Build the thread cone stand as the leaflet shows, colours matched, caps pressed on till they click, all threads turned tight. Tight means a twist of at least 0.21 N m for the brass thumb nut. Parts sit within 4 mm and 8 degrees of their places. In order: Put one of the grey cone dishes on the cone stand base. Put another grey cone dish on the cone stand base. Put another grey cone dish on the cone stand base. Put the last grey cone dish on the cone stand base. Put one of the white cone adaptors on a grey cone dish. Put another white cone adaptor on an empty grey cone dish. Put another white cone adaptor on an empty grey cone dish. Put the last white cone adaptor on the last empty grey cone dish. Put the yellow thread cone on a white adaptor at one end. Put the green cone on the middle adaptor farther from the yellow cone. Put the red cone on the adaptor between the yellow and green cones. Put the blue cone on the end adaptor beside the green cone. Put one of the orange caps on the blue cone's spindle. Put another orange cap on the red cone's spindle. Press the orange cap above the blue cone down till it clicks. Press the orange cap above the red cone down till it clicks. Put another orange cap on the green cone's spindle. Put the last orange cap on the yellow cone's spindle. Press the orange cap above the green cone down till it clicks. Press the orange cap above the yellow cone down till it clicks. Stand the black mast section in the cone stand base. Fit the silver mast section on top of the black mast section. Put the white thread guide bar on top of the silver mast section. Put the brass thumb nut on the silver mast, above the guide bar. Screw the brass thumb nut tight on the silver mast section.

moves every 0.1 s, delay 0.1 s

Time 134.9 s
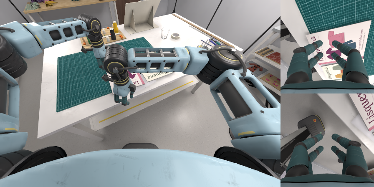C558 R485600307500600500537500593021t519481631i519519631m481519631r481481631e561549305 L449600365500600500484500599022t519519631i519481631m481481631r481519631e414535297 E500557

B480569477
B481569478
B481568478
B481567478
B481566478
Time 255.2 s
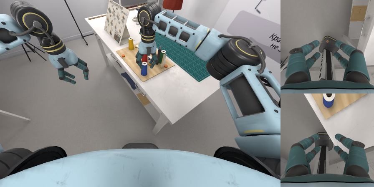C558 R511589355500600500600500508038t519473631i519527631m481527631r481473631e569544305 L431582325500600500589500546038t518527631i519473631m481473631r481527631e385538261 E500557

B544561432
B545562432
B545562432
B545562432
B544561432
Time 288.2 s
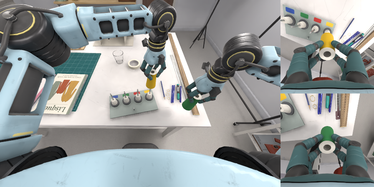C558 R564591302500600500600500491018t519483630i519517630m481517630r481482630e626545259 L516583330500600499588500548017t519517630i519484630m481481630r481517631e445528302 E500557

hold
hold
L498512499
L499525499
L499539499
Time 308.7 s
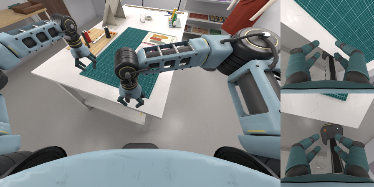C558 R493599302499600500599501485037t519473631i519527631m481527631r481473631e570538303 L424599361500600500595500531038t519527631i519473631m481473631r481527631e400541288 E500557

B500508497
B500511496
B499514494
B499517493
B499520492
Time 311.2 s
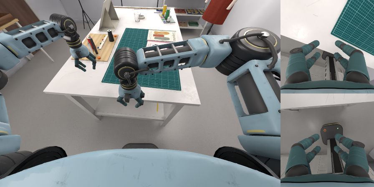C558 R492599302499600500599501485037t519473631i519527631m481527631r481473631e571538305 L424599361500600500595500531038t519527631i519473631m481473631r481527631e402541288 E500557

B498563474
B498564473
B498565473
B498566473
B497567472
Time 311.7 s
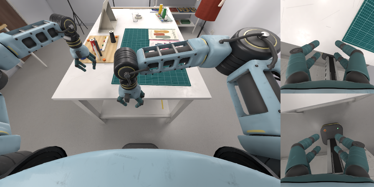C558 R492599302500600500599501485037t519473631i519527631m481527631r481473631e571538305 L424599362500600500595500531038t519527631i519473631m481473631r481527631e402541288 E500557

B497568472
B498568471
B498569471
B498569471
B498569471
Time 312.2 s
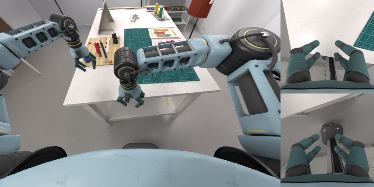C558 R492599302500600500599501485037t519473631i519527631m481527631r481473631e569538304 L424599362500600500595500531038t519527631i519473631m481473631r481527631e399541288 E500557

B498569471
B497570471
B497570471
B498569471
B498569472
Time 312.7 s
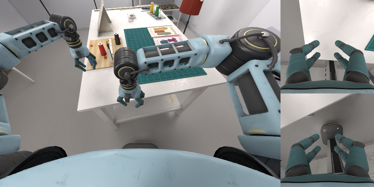C558 R492599302500600501599501485037t519473631i519527631m481527631r481473631e572538305 L424599362500600500595500531038t519527631i519473631m481473631r481527631e402541288 E500557

B498569472
B498568472
B498567472
B497567472
B497566472
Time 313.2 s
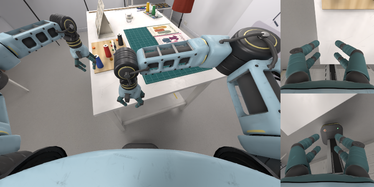C558 R492599302500600500599501485037t519473631i519527631m481527631r481473631e572538305 L424599361500600500595500531038t519527631i519473631m481473631r481527631e402541288 E500557

B498565473
B498564473
B498563474
B498561474
B498560475
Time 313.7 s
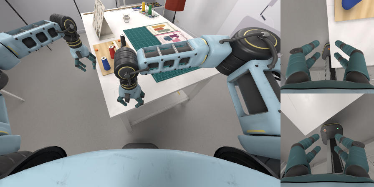C558 R492599302500600500599500485037t519473631i519527631m481527631r481473631e571538305 L424599362500600500595500531038t519527631i519473631m481473631r481527631e402541288 E500557

B498558476
B498557477
B498555477
B498554477
B498552478
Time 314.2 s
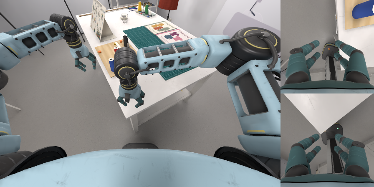C558 R492599302500600500599500485037t519473631i519527631m481527631r481473631e571538305 L424599362500600500595500531038t519527631i519473631m481473631r481527631e402541288 E500557

B498550479
B498547480
B498545481
B498543482
B498541483
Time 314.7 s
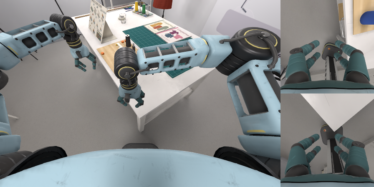C558 R492599302500600500599501485037t519473631i519527631m481527631r481473631e571538304 L424599361500600500595500531038t519527631i519473631m481473631r481527631e401541288 E500557

B498539484
B498537485
B498534486
B498532487
B499529488
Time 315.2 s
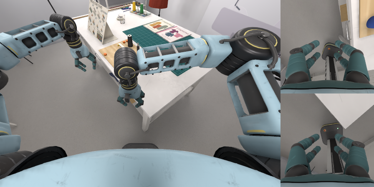C558 R492599302500600500599500485037t519473631i519527631m481527631r481473631e571538304 L424599361500600500595500531038t519527631i519473631m481473631r481527631e401541288 E500557

B499526489
B499524490
B499521491
B499519492
B499516493
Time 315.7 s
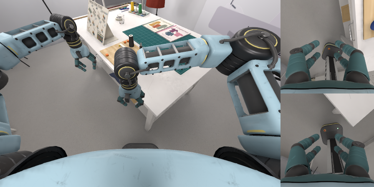C558 R492599302500600500599500485037t519473631i519527631m481527631r481473631e570538304 L424599361500600500595500531038t519527631i519473631m481473631r481527631e400541288 E500557

B499513495
B499510496
B500507497
B500504498
B500502499
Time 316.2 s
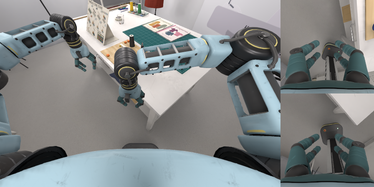C558 R493599302500600501599500485037t519473631i519527631m481527631r481473631e569538304 L424599361500600500595500531038t519527631i519473631m481473631r481527631e400541288 E500557

B502504496
B506510490
B511517482
B515524474
B519531468
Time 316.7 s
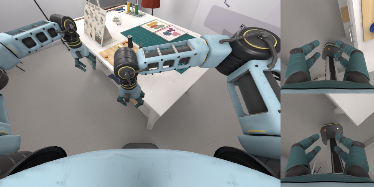C558 R492599302499600501599501485037t519473631i519527631m481527631r481473631e568538305 L423599362500600500595500532038t519527631i519473631m481473631r481527631e399541288 E500557

B523537462
B527542455
B531547450
B534551446
B536555442
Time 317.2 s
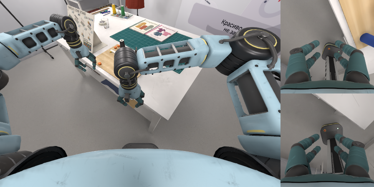C558 R492599302499600501599501485037t519473631i519527631m481527631r481473631e568538304 L424599362500600500595500531038t519527631i519473631m481473631r481527631e399541289 E500557

B538557439
B540559437
B540559436
B540560435
B540559436
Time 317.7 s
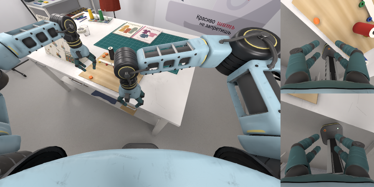C558 R492599302500600500599500485037t519473631i519527631m481527631r481473631e570538304 L424599362500600500595500531038t519527631i519473631m481473631r481527631e402541284 E500557

B539558437
B537556440
B535553443
B533549448
B529544453
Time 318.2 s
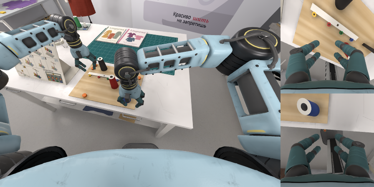C558 R493599302500600500599500485037t519473631i519527631m481527631r481473631e571538303 L424599361500600500595500531038t519527631i519473631m481473631r481527631e401541285 E500557

B525539458
B522534464
B518528471
B513521478
B508514485
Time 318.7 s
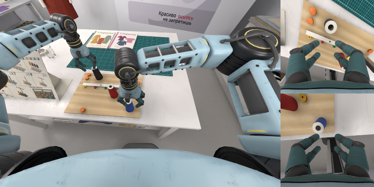C558 R493599301500600500599500485037t519473631i519527631m481527631r481473631e570538303 L424599361500600500595500531038t519527631i519473631m481473631r481527631e401541286 E500557

B504507493
hold
hold
hold
hold
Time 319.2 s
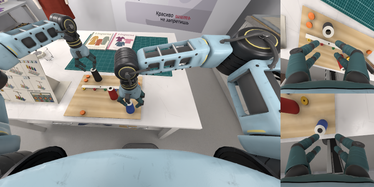C558 R492599302499600501599501485037t519473631i519527631m481527631r481473631e569538304 L424599361500600500595500531038t519527631i519473631m481473631r481527631e399541289 E500557

hold
hold
hold
hold
R493500507500503500500 L499500511500499500500
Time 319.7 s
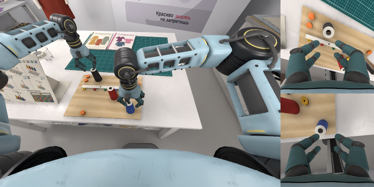C558 R492599302500600500599500485037t519473631i519527631m481527631r481473631e569538304 L424599361500600500595500531038t519527631i519473631m481473631r481527631e399541288 E500557

R486503514500505500500 L496502522500498500500
R484510515500505500500 L495511525500498500500
R489517511500503500500 L497518519500498501500
R495515505 L499516510
hold
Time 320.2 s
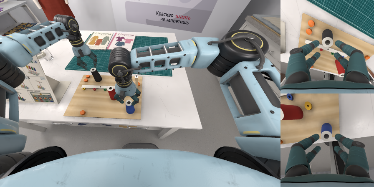C558 R487603306500600500598500480037t519473631i519527631m481527631r481473631e564540304 L422603369500600499594500534038t519527631i519473631m481473631r481527631e406543293 E500557

hold
hold
hold
hold
R500508500500501500500 L502508499
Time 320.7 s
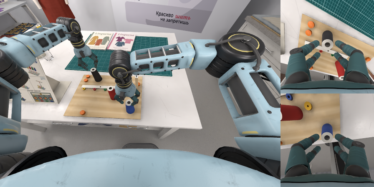C558 R487605307500600500598500480037t519473631i519527631m481527631r481473631e563541305 L422604370500600500594500534038t519527631i519473631m481473631r481527631e407544295 E500557

R500516501 L502516499
R501524500 L502525498
R501528500 L501527499
R501524499 L501524499
R501518499 L501517499
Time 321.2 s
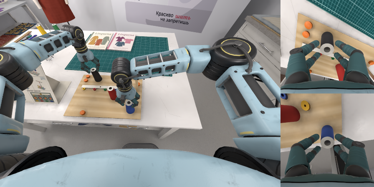C558 R487613307500600500598500479037t519473631i519527631m481527631r481473631e562544305 L422613370500600500594500534038t519527631i519473631m481473631r481527631e407547295 E500557

L501509498
R501504499
hold
Rt500506500i500494500m500495500r500505500 Lt500494500i500506500m500506500r500494500
Rt500512500i500488500m500489500r500511500 Lt500488500i500512500m500513500r500488500
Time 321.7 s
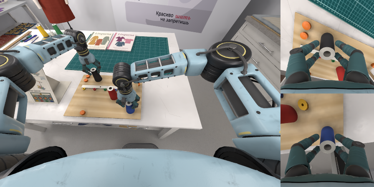C558 R487616307500600500598500479035t519474631i519526631m481526631r481474631e562546305 L422616370500600500594500534036t519526631i519474631m481474631r481526631e408549295 E500557

Rt500512500m500489500r500511500 Lt500488500i500512500
Rt500506500i500495500m500490500r500510500 Lt500498499i500502499m500503499r500498499
Rt500502499i500497499m500499499r500502499 Lt500497498i500505498m500507497r500494498
Rt500505498i500490497m500493497r500508497 Lt500493496i500512495m500513494r500488495
Rt500509496i500484494m500487494r500514494 Lt500490496i500515494m500516493r500485494
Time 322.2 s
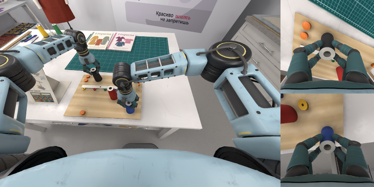C558 R487616307500600500598500479020t519483631i519519632m481520631r481481631e562546305 L422616370500600500594500534020t519518631i519482631m481481631r481519631e408549295 E500557

Rm500486495 Li500513495m500515494r500486495
Rr500514495
hold
Ri500485494m500487495
Rt500508497m500486495r500515494
hold
Ri500484494
Rr500516494
hold
hold
L501499498
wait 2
L501498498t499494498i500509497m500511496r500490496
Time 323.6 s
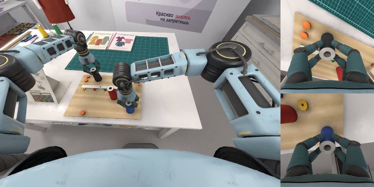C558 R487616307500600500598500479017t519485630i519517631m481518630r481482631e562546305 L422616370500600500594500534018t519517630i519483630m481482630r481518630e408549295 E500557

Lt500498499i500503499m500504499r500496499
Lt500501500i500499500m500499500r500501500
Lt500503500i500497500m500497500r500503500
Lt500505500i500495500m500495500r500505500
L501499498t500508500i500492500m500493500r500508500
Lt500507501r500506501
Li500495501
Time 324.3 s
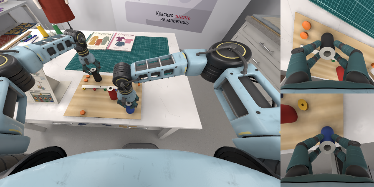C558 R487616307500600500598500479017t519485630i519517631m481518630r481482631e562546305 L422616370500600500594500534032t519524630i519476630m481476631r481525630e407549295 E500557

hold
hold
R501490499 L501489499t499500500
R504481499 L502477498
R519474498500499500500 L505460494
R536472497 L511451487
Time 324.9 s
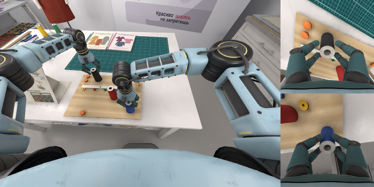C558 R488613307500600500598500479017t519485630i519517631m481518630r481482631e564544305 L422612369500600500594500534038t518527631i519473631m481473631r481527631e407546294 E500557

R555475495500498500500 L523456474500500499500
R567478494500497500500 L537469460
R574481494500497500500 L546484450e479488481
R576482494499497500500 L550493445e483491484
R577483494499497499500 L551498444e488494488
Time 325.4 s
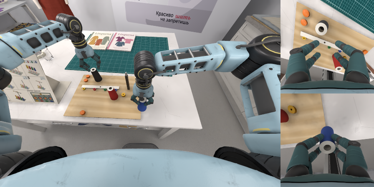C558 R511603306499600501599501483017t519485630i519517631m481518630r481482631e591540298 L434598357500600501594500534038t518527631i519473631m481473631r481527631e398540287 E500557

R576483494499496499500 L551500443e493495492
R576483494 L550502444
R576483493500497499500 L546506448
R575483494500497499500 L534514461
R572484494499497499500 L520521476
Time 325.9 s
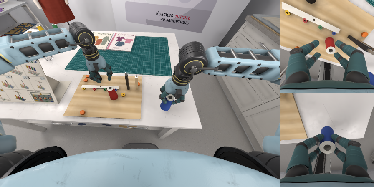C558 R543596304499600501599502487016t519485630i519517631m481518630r481482631e618541275 L454599335500600501594500534038t518527631i519473631m481473631r481527631e396538285 E500557

R561487495499497499500t499507497i501484493m501486494r501516493 L509518489
R547490496i501484493m501486494r501516493
R528494497t499507498i501484494m501486495r501516494
R513496498500499498500 L499501499
hold
